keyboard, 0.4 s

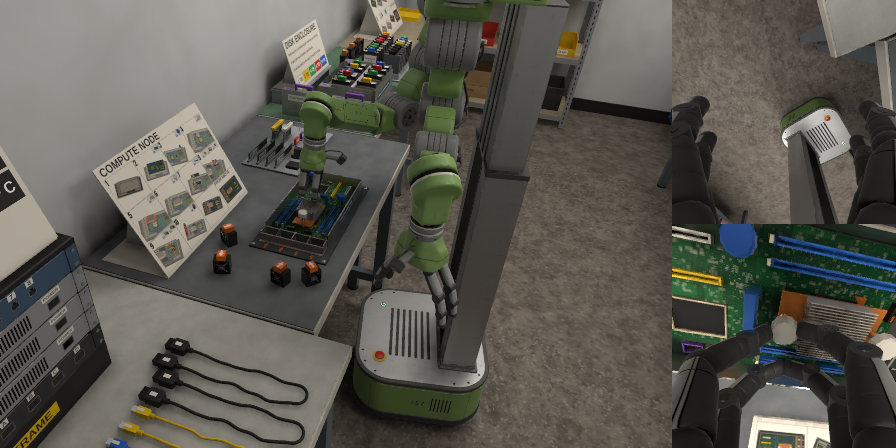R -40 796 1270, -6 100 1, -12 0 -99, 17, tips 17 -16 146, 18 17 146, -18 4 141, -18 -5 142. L 176 684 739, 0 100 0, -73 0 68, 126, tips 18 74 147, 18 -74 147, -18 -74 147, -18 74 147. Base. Camera 863, 2 58 82, 100 -4 0

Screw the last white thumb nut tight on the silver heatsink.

R> d3 w8 e28 x15 thumb 1 0 1 index 0 1 0
